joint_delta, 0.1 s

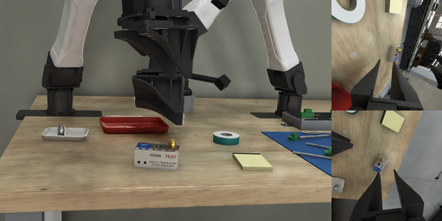R joints 21 33 56 83 87 82, 450 -98 154, 13 10 -99, 86 48 16, 32. L joints 71 26 109 6 134 -52, 336 -69 60, 80 -20 -56, 53 -19 83, 30. Camera 1105 -252 226, -96 20 -20, 19 98 5

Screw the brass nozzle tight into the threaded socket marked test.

done
